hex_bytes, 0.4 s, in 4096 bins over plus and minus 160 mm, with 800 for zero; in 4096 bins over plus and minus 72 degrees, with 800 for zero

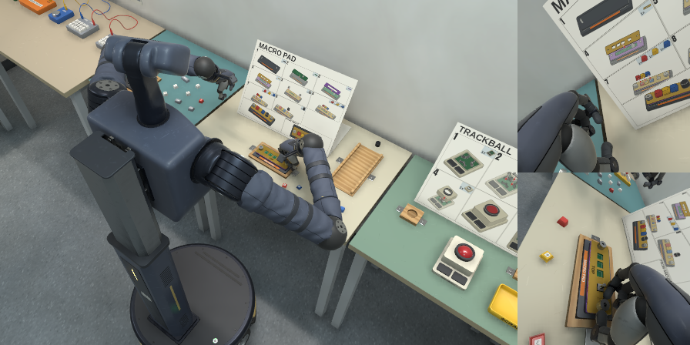R 97 1215 1002, 1 100 0, -49 1 87, 9, tips 18 30 107, 18 64 108, 7 43 70, -9 40 61, -21 39 56. L -128 1123 1275, 0 100 0, -47 1 -88, 17, tips 17 -24 106, 17 -70 108, 6 -43 74, -10 -40 66, -21 -39 59. Base. Camera 1236, -1 78 62, 100 1 0

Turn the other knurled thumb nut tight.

8017FF7F38047FC7BEE9C80080C8018007F380080080280D7FE8028237FD7FD810800800800800800800D24800800800800800800800800800800800800800800800800800800
